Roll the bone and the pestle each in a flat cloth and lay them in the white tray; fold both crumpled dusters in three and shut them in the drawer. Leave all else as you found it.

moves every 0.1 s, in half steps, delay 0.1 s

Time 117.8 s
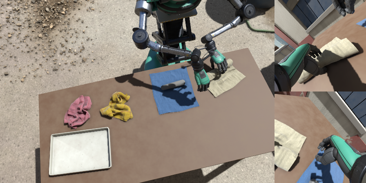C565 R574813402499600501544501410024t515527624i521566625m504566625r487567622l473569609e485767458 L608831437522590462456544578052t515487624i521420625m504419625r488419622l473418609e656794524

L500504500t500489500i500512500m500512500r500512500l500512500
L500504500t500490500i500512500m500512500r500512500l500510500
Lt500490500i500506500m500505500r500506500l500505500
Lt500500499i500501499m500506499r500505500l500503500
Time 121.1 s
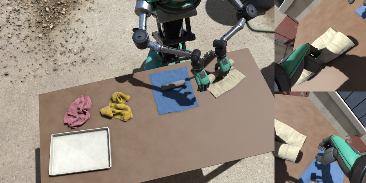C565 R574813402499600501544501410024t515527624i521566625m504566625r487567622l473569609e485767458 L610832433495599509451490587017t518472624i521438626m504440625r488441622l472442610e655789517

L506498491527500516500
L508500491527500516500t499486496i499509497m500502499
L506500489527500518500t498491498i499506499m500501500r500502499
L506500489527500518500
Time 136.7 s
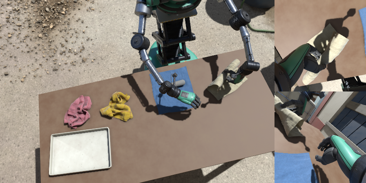C565 R561821377544589484583453469024t515527624i521566625m504566625r487567622l473569609e483782464 L617818422459564565470423556024t518475625i521435627m504436627r488442621l473445609e633771489

L500498500i500518494
Lt500472491
hold
hold
hold
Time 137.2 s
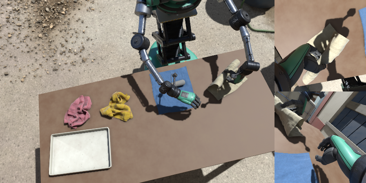C565 R561821377544589484583453469024t515527624i521566625m504566625r487567622l473569609e483782464 L617818422459564565470423556024t518475625i522436627m504436627r488442621l473445609e633771489

hold
hold
L500500502497500497500
L497500505493500496500
L494500509487500493500
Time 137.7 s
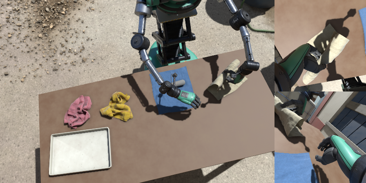C565 R561821377544589484583453469024t515527624i521566625m504566625r487567622l473569609e483782464 L617819422460565564469424557024t518475625i522436627m504436627r488442621l473445609e634772489

L494500511484498490500e543518530
L491502514479498485500
L488502518477498485500
L488502520475500484500
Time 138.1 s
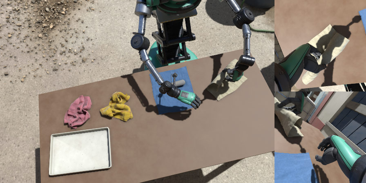C565 R561821377544589484583454469024t515527624i521566625m504566625r487567622l473569609e482783464 L616819424465576555463435566024t518475625i522436627m504436627r488442621l473445609e642776495

L488502518475498484500
L488504518473498484500
L486504517473498484500
L486504519475500482500
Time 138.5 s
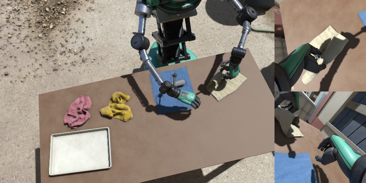C565 R561821377544589484583453469024t515527624i521566625m504566625r487567622l473569609e482783464 L614821427474588539455453576024t518475625i522436627m504436627r488442621l473445609e649780503

L486504519475500482500
L488506520475500482500
L488506518475498484500
L488508518475498484500r500501500
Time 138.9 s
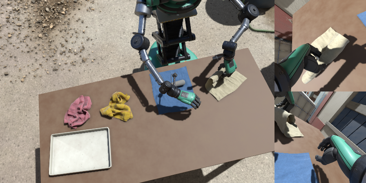C565 R561821377544589484583453469024t515527624i521566625m504566625r487567622l473569609e482783464 L612822430486596522450474583024t518475625i522436627m504436627r488442621l473445609e654782509

L486508519475500482500
L486508519475500482500
L486508519473500482500r500502499
L488508520473498482500e507506516
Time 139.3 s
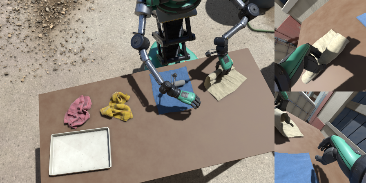C565 R561821377544589484583453469024t515527624i521566625m504566625r487567622l473569609e482783464 L609824433497600504448495585024t518475625i522436627m504436627r487441621l473445609e656784514

L488508518475498482500i498517494e504506511
L488510518475498482500e500510508
L486512519475500482500e498514510
L486510519475500482500
